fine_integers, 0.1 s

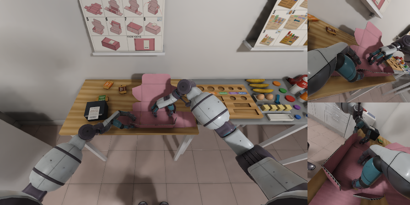R 576 -59 24, -8 2 -100, 0 100 2, 70, tips 21 13 153, 30 103 155, 6 104 154. L 508 133 41, -4 -91 -40, -100 4 1, 32, tips 21 -31 153, 30 -83 155, 6 -83 154. Base. Head 0 52. Camera 129 0 719, 62 0 -79, 0 -100 0
57612,-5891,2355,11,-30589,-348,7012,2139,1273,15324,2969,10295,15468,585,10356,15440,50802,13277,4065,14794,-15240,9498,3187,2119,-3105,15348,2987,-8323,15473,562,-8341,15441,0,0,0,5,9073

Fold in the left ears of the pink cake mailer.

57508,-5940,1308,38,-30440,-534,6931,2137,1331,15323,2965,10312,15469,592,10337,15490,54244,12338,3992,14894,-15178,9550,3033,2093,-3312,15339,2985,-8341,15477,566,-8270,15440,-1,-10,0,-16,9075
